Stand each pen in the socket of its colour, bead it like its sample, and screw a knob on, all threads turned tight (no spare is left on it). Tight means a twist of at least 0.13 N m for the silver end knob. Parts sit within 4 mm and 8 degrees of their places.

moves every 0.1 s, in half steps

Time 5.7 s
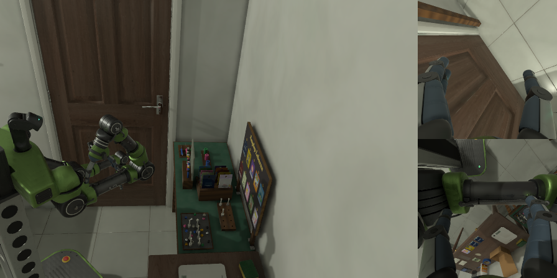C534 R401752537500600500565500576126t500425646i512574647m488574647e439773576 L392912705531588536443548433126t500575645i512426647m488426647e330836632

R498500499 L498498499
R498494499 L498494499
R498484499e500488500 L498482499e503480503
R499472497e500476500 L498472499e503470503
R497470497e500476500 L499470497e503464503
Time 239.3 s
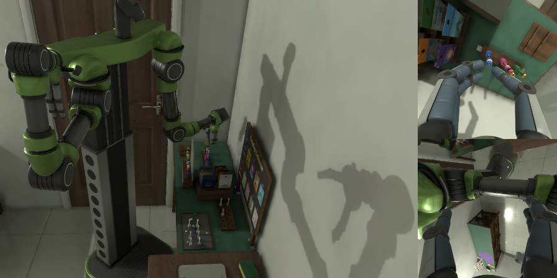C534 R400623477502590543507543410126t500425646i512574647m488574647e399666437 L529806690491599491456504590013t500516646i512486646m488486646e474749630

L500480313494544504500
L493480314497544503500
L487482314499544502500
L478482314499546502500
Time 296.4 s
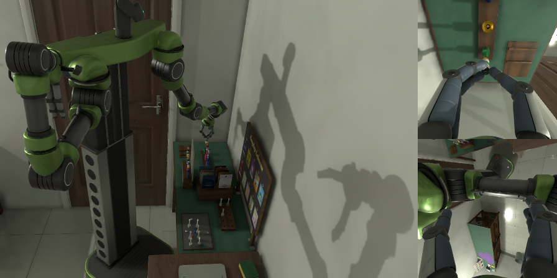C534 R400623478502590543507543410126t500425646i512574647m488574647e399666437 L524820729500600500400500491005t500511646i512491646m488488647e494734665

hold
hold
hold
Lt500499500m500501500
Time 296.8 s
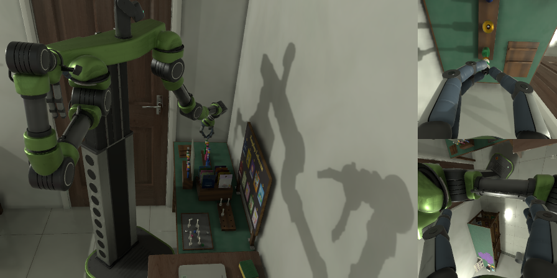C534 R400623478502590543507543410126t500425646i512574647m488574647e399666437 L524820729500600500400500491005t500511646i512491646m488488647e495734665

Lt500499500i500501500m500501500
L497500501t500501500i500498500m500499500
Lt500503500i500497500m500497500
Lt500504500i500496500m500496500
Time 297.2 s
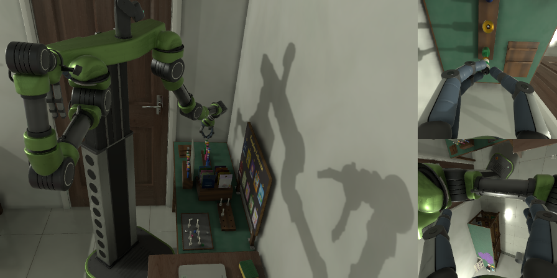C534 R400623478502590543507543410126t500425646i512574647m488574647e399666437 L524820729500600500400500491009t500513646i512489646m488485647e495734665

hold
Li500497500m500500499
hold
hold
Lm500501500
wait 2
R497494503 L499496502
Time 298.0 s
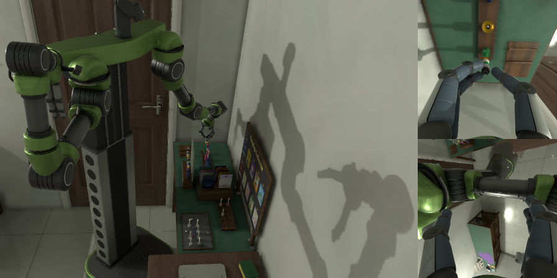C534 R400623478502590543507543410126t500425646i512574647m488574647e399666437 L524820729500600500400500491013t500516646i512486646m488485647e494734665

R497482503e500482500 L499482502e502480501
R497464503e500466500 L497464501e502464501
R497452501e500452500 L497452501e502448501
R496454500e500454500 L497452501e502448501
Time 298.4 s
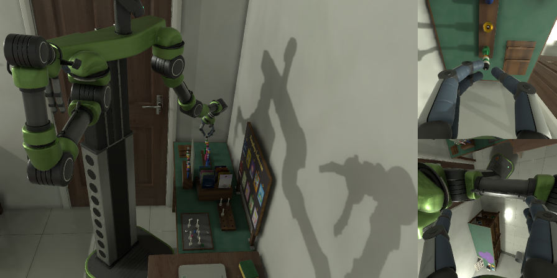C534 R400618478502590543507543410126t500425646i512574647m488574647e399662437 L524815729500600500400500491013t500516646i512486646m488485647e494730665

R496466500 L498466499e502462501
Le502480501
hold
L499496502
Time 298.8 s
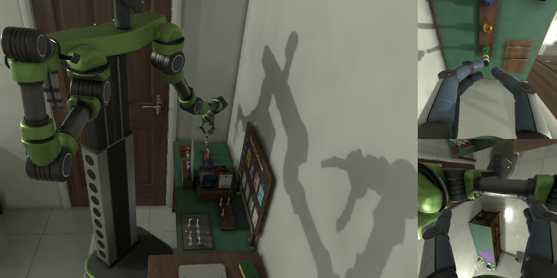C534 R399615478502590543507543410126t500425646i512574647m488574647e399658437 L524812728500600500400500491013t500516646i512486646m488485647e495725665

hold
hold
L497496501
L498478499500502500500
L499462487500506500500
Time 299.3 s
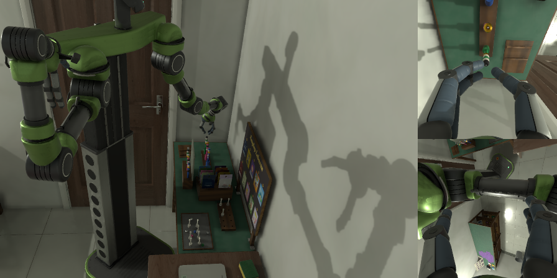C534 R399615478502590543507543410126t500425646i512574647m488574647e399657437 L524811729500600500400500492013t500516646i512486646m488485647e494725664

L504458450500526500500
L508466405499548502500
L507474366499566502500
L506478339500576504500
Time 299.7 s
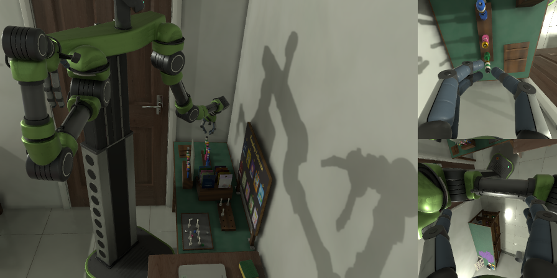C534 R400614478502590543507543410126t500425646i512574647m488574647e399657437 L526805718500600500401500511013t500516646i512486646m488485647e488733651

L501478326500578504500
L495476319502578505500
L489474319502578505500
L484472319502578505500
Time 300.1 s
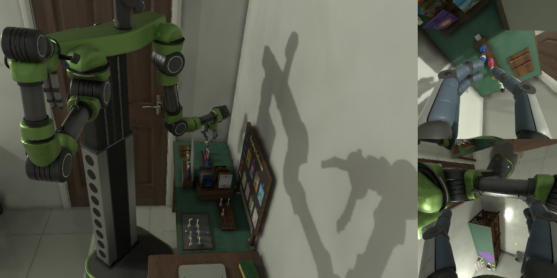C534 R399615477502590543507543410126t500425646i512574647m488574647e399657437 L526801690497600502414497551013t500516646i512486646m488485647e473740629

L480470319502578505500
L477472320502580505500
L474476321502580505500
L474484323499582506500
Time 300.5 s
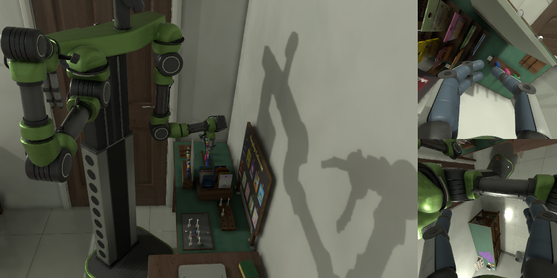C534 R399615477502590543507543410126t500425646i512574647m488574647e399657437 L523797661496600506443493582013t500516646i512486646m488485647e453740619

L472494327499582506500
L472506331498584506500
L472522333495584507500
L469536334495584507500
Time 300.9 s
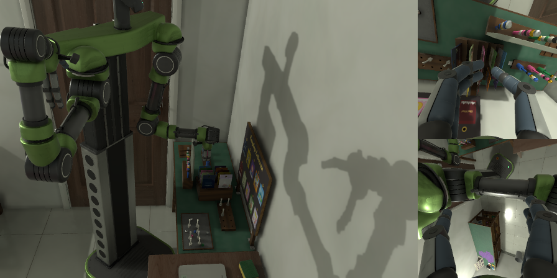C534 R399615477502590543507543410126t500425646i512574647m488574647e399657437 L519797634496600509484491598013t500516646i512486646m488485647e439738626

L469550334493582506500
L464564336493582506500
L463576338492580508500
L461586342493580506500
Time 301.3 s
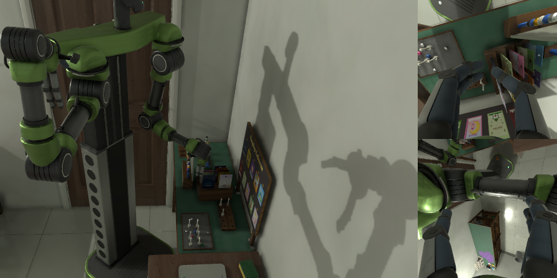C534 R399615477502590543507543410126t500425646i512574647m488574647e399657437 L514805609496600509528493596013t500516646i512486646m488485647e443737638

L462594344489580504500
L464600352488578502500
L470604363486576498500
L476606379484568497500
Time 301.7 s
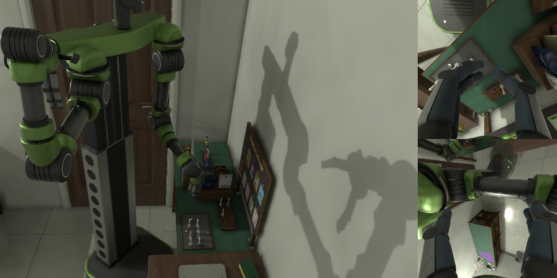C534 R399615477502590543507543410126t500425646i512574647m488574647e399657437 L510818588498600507561496579013t500516646i512486646m488485647e454739638

L484598415486550498500
R499498506 L491584450489532500500
L494556478
hold
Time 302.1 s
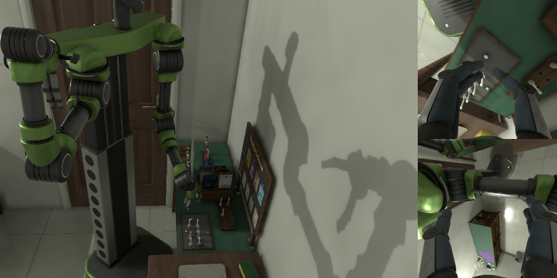C534 R399615477502590543507543410126t500425646i512574647m488574647e399657437 L507834574500600501580500560013t500516646i512486646m488485647e459740632

hold
L499504502
hold
hold
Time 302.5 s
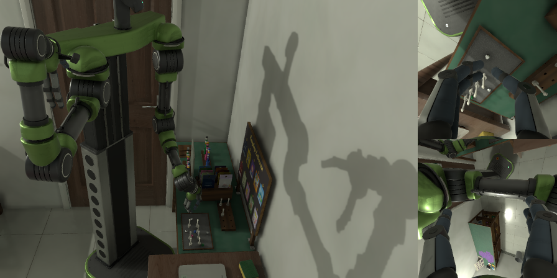C534 R399615477502590543507543410126t500425646i512574647m488574647e399657437 L507836573500600500581500559013t500516646i512486646m488485647e459740632

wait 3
L500498504
hold
hold
L501500503
hold
hold
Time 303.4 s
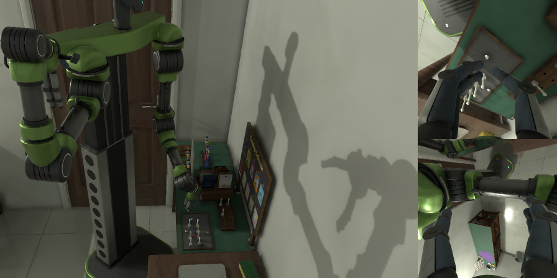C534 R399615477502590543507543410126t500425646i512574647m488574647e399657437 L507836574500600500581500559013t500516646i512486646m488485647e459740632

hold
L501502503500502500500
L503510503500506500500
L504526502500508500500
L504542502
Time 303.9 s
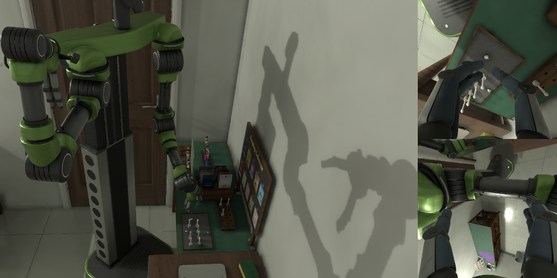C534 R399615477502590543507543410126t500425646i512574647m488574647e399657437 L508837574500600500582500557013t500516646i512486646m488485647e460740631

L503558503
L501566503
L499566502
L499560502
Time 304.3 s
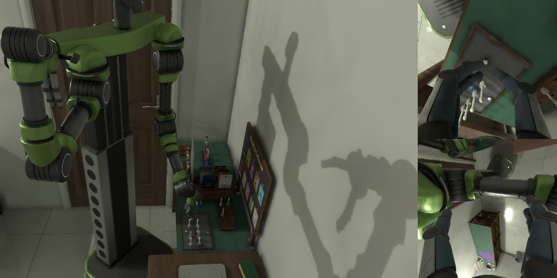C534 R399615477502590543507543410126t500425646i512574647m488574647e399657437 L508847574500600500583500556013t500516646i512486646m488485647e462741626

L499554502
L499546502
L499532502
hold
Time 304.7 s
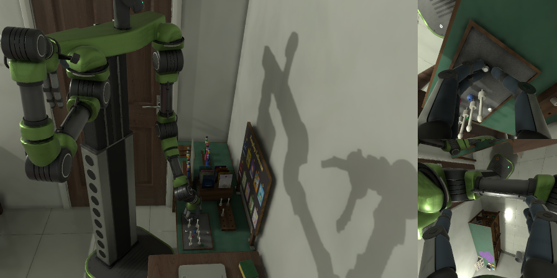C534 R399615477502590543507543410126t500425646i512574647m488574647e399657437 L508855573500600500583500556013t500516646i512486646m488485647e465741621

hold
hold
hold
Lt500495500i500504500m500504500
Lt500494500m500505500
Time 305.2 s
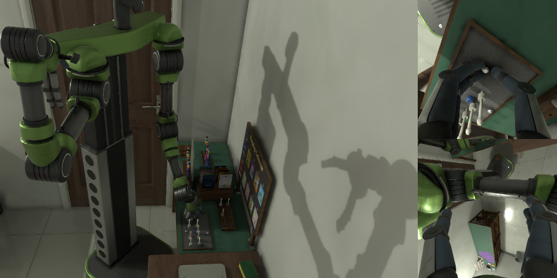C534 R399615477502590543507543410126t500425646i512574647m488574647e399657437 L508855574500600500583500556010t500515646i512487646m488487647e465741620

Li500505500m500505500
Lt500493499i500505500m500505500
Lt500492499i500505500m500505500
Lt500497499i500501500m500505500
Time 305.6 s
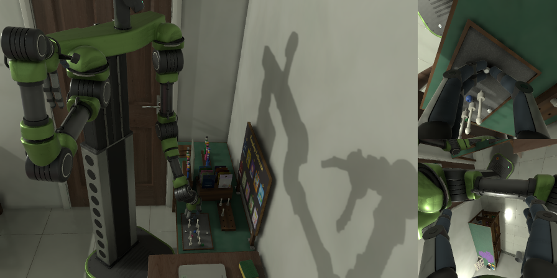C534 R399615478502590543507543410126t500425646i512574647m488574647e399657437 L508855574500600501583499556004t500513647i512491647m488492647e465741620

L497504501t500494497i500502499m500502499
Lm500500499
L497500501t500492497i500504498m500501499
L499480502t500493498
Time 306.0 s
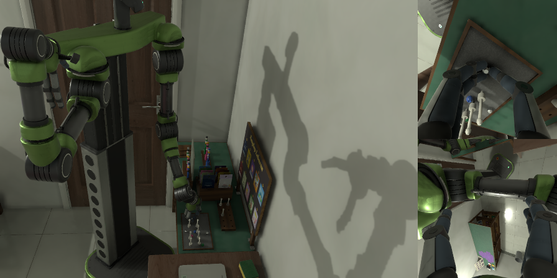C534 R399615477502590543507543410126t500425646i512574647m488574647e399657437 L508855574500600500583500556002t500511646i512491647m488493647e465741620

L499456502m500503499
L498422504
L498398506
L502380512502496501500
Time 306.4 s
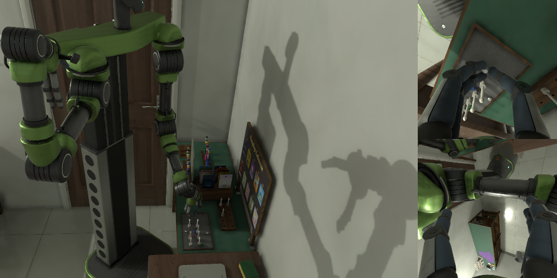C534 R399615477502590543507543410126t500425646i512574647m488574647e399657437 L508843574500600500583500556001t500510646i512490647m488492647e462741627

L507372525506488502500
L518372555512470507500
L527376590519450512500
L531380620523434518500
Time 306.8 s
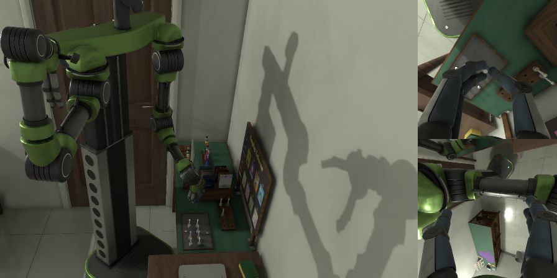C534 R399615477502590543507543410126t500425646i512574647m488574647e399657437 L511824582495600506572499569001t500510646i512490647m488492647e457740635

L530384639522426520500
L527392651519424517500t500496499
L525402661514422513500
L523418669513422506500
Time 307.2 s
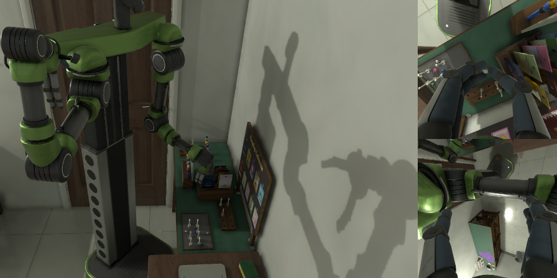C534 R399615477502590543507543410126t500425646i512574647m488574647e399657437 L515807605483598510539497592002t500511646i512491647m488492647e450739634

L525434676513422501500
L524454682515424496500
L522472688518426493500
L521490690522430490500
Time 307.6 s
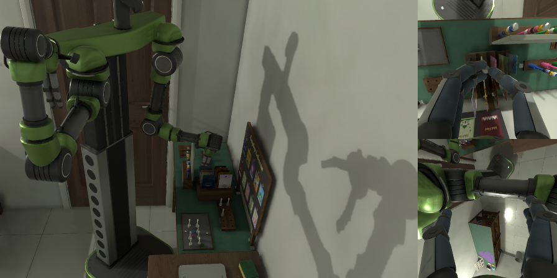C534 R399615477502590543507543410126t500425646i512574647m488574647e399657437 L519800633481598509499491600002t500511646i512491647m488492647e446739627

L518504691524432491500
L516516692522434490500
L511524692521436492500
L507530692517440492500
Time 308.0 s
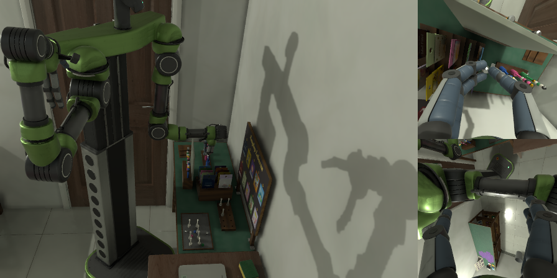C534 R399615477502590543507543410126t500425646i512574647m488574647e399657437 L522802662482598512464482591002t500511646i512491647m488492647e453740620

L507532692514442493500
L505534691508444491500
L507532692506444487500
L508526693499446482500
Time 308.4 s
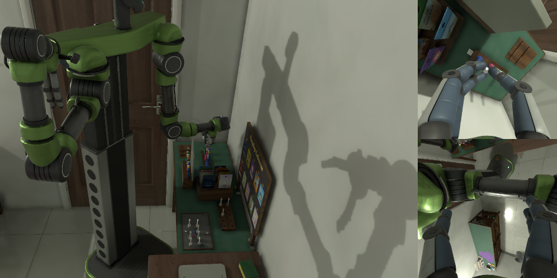C534 R399615477502590543507543410126t500425646i512574647m488574647e399657437 L523807691483598510437481575002t500511646i512491647m488492647e470741625

L510518694494446478500
L514510691491450475500
L514506680490454474500
L511512646492466477500
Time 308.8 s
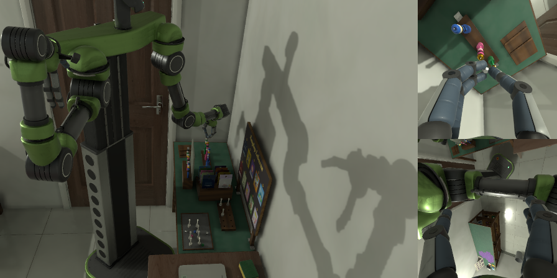C534 R399615478502590543507543410126t500425646i512574647m488574647e399657437 L526810719495600502418495556002t500511646i512491647m488492647e485736644

L507520605494478484500
L503518560
hold
L501502509501498498500
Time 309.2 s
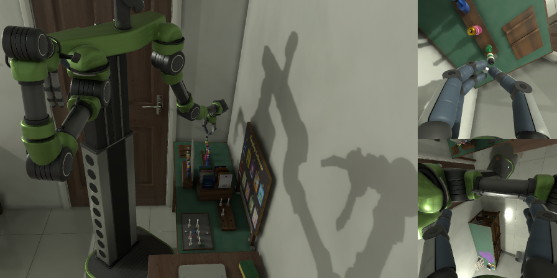C534 R400614478502590543507543410126t500425646i512574647m488574647e399657437 L527812729500600499414500551002t500511646i512491647m488492647e491730656

L499500502
hold
hold
hold
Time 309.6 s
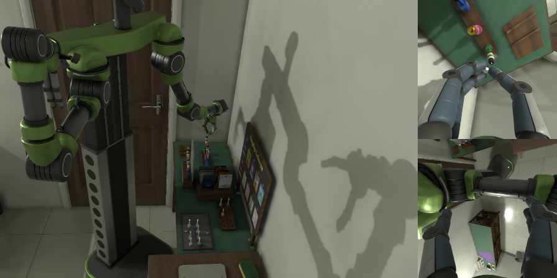C534 R400615478502590543507543410126t500425646i512574647m488574647e399657437 L527812729500600500414500550002t500511646i512491647m488492647e491730657

hold
hold
L497502501
hold
hold
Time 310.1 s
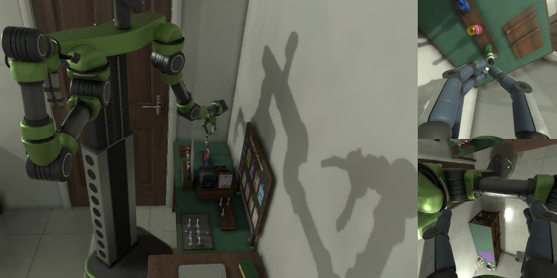C534 R400615478502590543507543410126t500425646i512574647m488574647e399657437 L527812729500600500414500550002t500511646i512491647m488492647e491730657

hold
hold
L488504503
L478508506
L478512506
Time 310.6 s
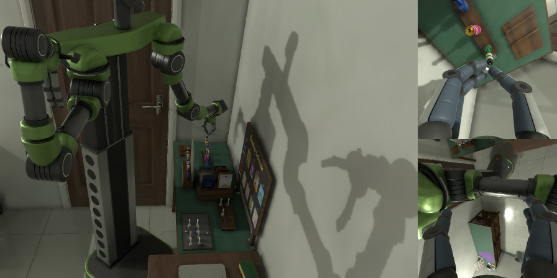C534 R400614478502590543507543410126t500425646i512574647m488574647e399657437 L526813730500600500414500550002t500511646i512491647m488492647e491730656

L485512504
L493512501
L497512501
L497512501
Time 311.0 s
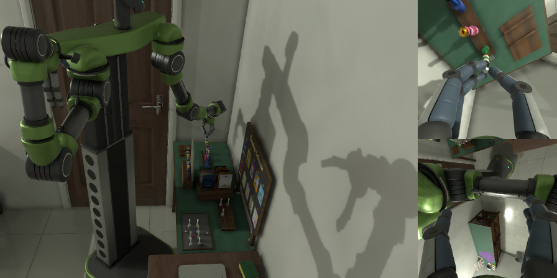C534 R399615478502590543507543410126t500425646i512574647m488574647e399657437 L524815730500600500414500550002t500511646i512491647m488492647e490730657

L497510501
L497508501
hold
hold
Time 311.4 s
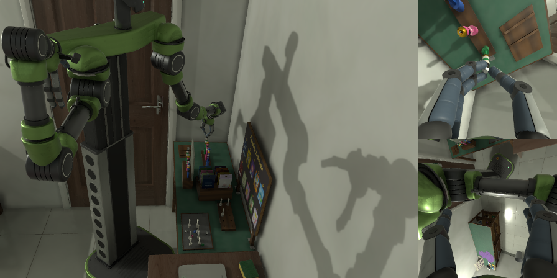C534 R400615478502590543507543410126t500425646i512574647m488574647e399657437 L524816730500600500414500550002t500511646i512491647m488493647e491730657

L500502500500502500500
L500502500500508500500
L499502502500518500500
L499502502500536500500
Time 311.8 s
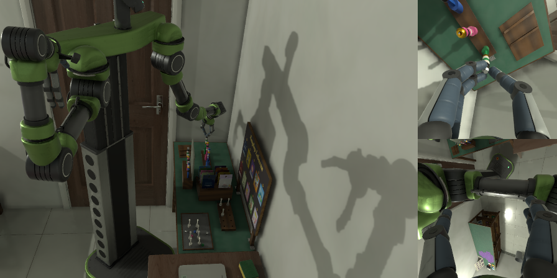C534 R400615478502590543507543410126t500425646i512574647m488574647e399657437 L524816730500600500416500555001t500511646i512491647m488493647e490730657

L499502502500552500500
L499502502500564500500
L499502502500570500500
L500502504500572500500
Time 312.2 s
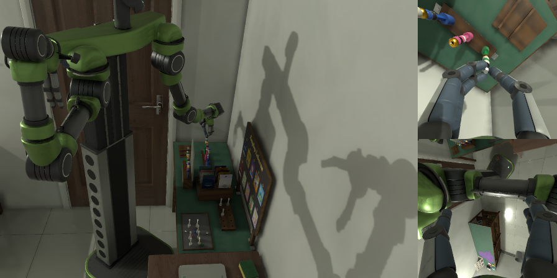C534 R399615478502590543507543410126t500425646i512574647m488574647e399657437 L524816730500600499439500579001t500511646i512491647m488493646e487733652

L501502503500572500500
L500502504500572500500
L501502503502572501500
L498502504502572501500
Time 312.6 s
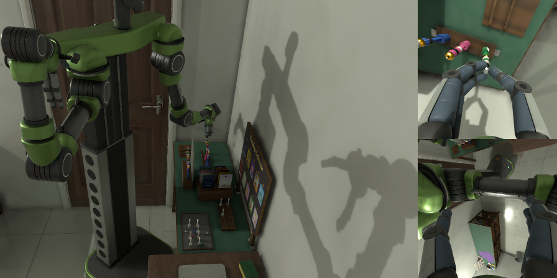C534 R399615478502590543507543410126t500425646i512574647m488574647e399657437 L525816730499600499473500596001t500511646i512491647m488493646e482736647

L501502503501570498500
L501502503501570498500
L501502503501568498500
L498502504500558500500
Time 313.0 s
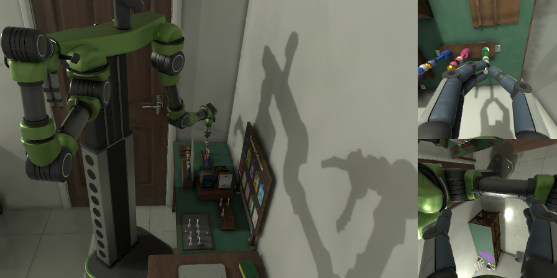C534 R399615477502590543507543410126t500425646i512574647m488574647e399657437 L525816730500600500506500600001t500511646i512491647m488493646e479737644

L498502504500546500500
hold
hold
L499502502501506498500
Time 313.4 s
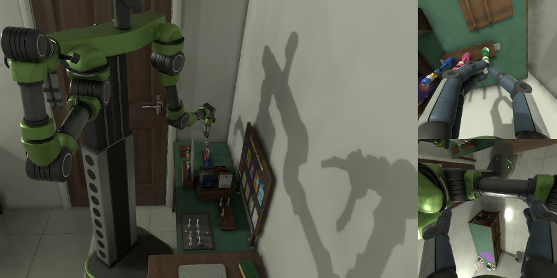C534 R399615478502590543507543410126t500425646i512574647m488574647e399657437 L525816730499600500525500597001t500511646i512491647m488493646e477738643

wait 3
Lt500497499i500504499m500502500
Lt500499500i500501500m500501500
Lt500501500i500499500m500499500
Lt500502500i500498500m500498500
Lt500503500i500497500m500496500
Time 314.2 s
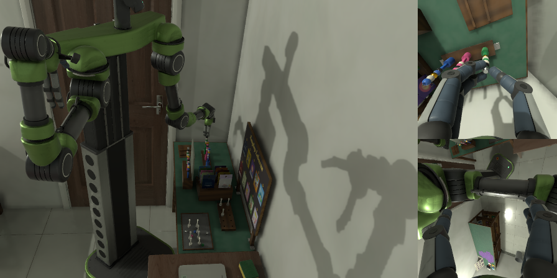C534 R399615478502590543507543410126t500425646i512574647m488574647e399657437 L525816730500600500526500597004t500512647i512489647m488492647e477738643

Lt500504500i500496500m500495500
Lt500506499i500492499m500491500
Lt500504499i500492499m500491500
Li500497500m500495500
